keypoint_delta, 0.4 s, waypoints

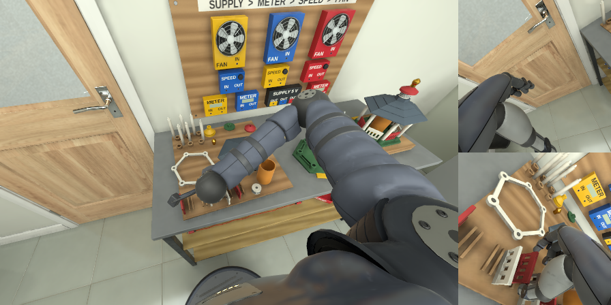R -48 543 304, 20 98 7, -30 -1 95, 40, tips 15 8 125, 15 81 125, 6 44 75, -10 40 66, -22 39 59. L -462 286 121, 0 100 0, 41 0 -91, 96, tips 15 12 123, 21 -106 124, 4 -106 125, -13 -107 122, -28 -104 102. Base. Camera 598, 0 76 65, 100 0 0

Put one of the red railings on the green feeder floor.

R500494500495499516504500485t500504500i500495500m500500498r500500497l501501497 L500500500500500500500500500 B500500500
